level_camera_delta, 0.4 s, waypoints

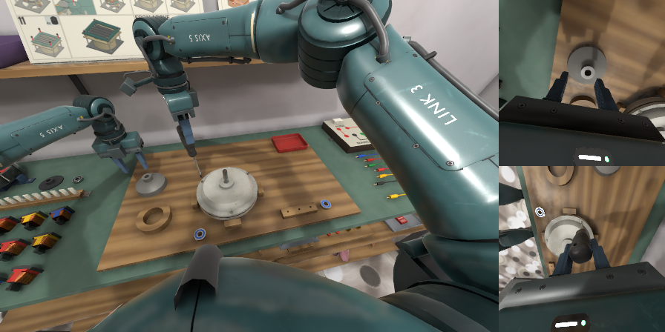R -166 255 379, 0 100 0, -48 0 88, 33. L -387 398 400, 0 100 1, 95 0 30, 50. Base. Camera 517, 0 70 71, 100 0 0

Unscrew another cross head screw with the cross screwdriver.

R500522499500500500490 L500500500
